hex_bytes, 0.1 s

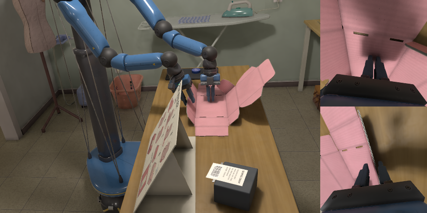R 72 690 1305, 35 94 -6, -92 35 20, 28. L 185 732 1388, -3 97 -25, 99 -1 -15, 10. Base. Camera 749, -5 48 88, 100 10 0

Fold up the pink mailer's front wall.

7F980084374B806802C38800800800800800800E47800800800
